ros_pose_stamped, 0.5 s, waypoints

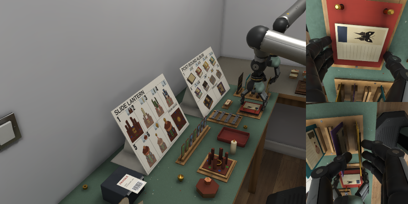R 401 -229 121, 0 0 -100, -100 0 0, 18, tips 0 -19 145, 23 17 147, 0 17 147, -23 17 147. L 439 -66 28, -2 -1 -100, 100 0 -2, 96, tips 0 60 145, 23 -53 146, 0 -53 146, -23 -53 147. Base. Camera 213 1349 785, 47 -75 -47, -86 -51 -5
right_pose: {position: {x: 0.4014, y: -0.2293, z: 0.1211}, orientation: {x: -0.706, y: 0.708, z: 0.000, w: 0.000}}
right_gripper: {position: 0.0180}
right_thumb: {thumb_x: 0.0000, thumb_y: -0.0187, thumb_z: 0.1448}
right_index: {index_x: 0.0230, index_y: 0.0166, index_z: 0.1466}
right_middle: {middle_x: 0.0000, middle_y: 0.0171, middle_z: 0.1468}
right_ring: {ring_x: -0.0230, ring_y: 0.0169, ring_z: 0.1467}
left_pose: {position: {x: 0.4386, y: -0.0659, z: 0.0277}, orientation: {x: -0.707, y: -0.707, z: 0.008, w: 0.004}}
left_gripper: {position: 0.0956}
left_thumb: {thumb_x: 0.0000, thumb_y: 0.0602, thumb_z: 0.1447}
left_index: {index_x: 0.0230, index_y: -0.0530, index_z: 0.1464}
left_middle: {middle_x: 0.0000, middle_y: -0.0531, middle_z: 0.1464}
left_ring: {ring_x: -0.0230, ring_y: -0.0534, ring_z: 0.1467}
base: {forward: 0.0000, left: 0.0000, turn_left: 0.000}

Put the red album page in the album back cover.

right_pose: {position: {x: 0.4015, y: -0.2291, z: 0.1213}, orientation: {x: -0.706, y: 0.708, z: 0.000, w: 0.000}}
right_gripper: {position: 0.0066}
right_thumb: {thumb_x: 0.0000, thumb_y: -0.0137, thumb_z: 0.1448}
right_index: {index_x: 0.0230, index_y: 0.0116, index_z: 0.1466}
right_middle: {middle_x: 0.0000, middle_y: 0.0111, middle_z: 0.1468}
right_ring: {ring_x: -0.0230, ring_y: 0.0118, ring_z: 0.1467}
left_pose: {position: {x: 0.4384, y: -0.0666, z: 0.0288}, orientation: {x: -0.707, y: -0.707, z: 0.008, w: 0.003}}
left_gripper: {position: 0.0970}
left_thumb: {thumb_x: 0.0000, thumb_y: 0.0613, thumb_z: 0.1447}
left_index: {index_x: 0.0230, index_y: -0.0540, index_z: 0.1464}
left_middle: {middle_x: 0.0000, middle_y: -0.0541, middle_z: 0.1464}
left_ring: {ring_x: -0.0230, ring_y: -0.0545, ring_z: 0.1467}
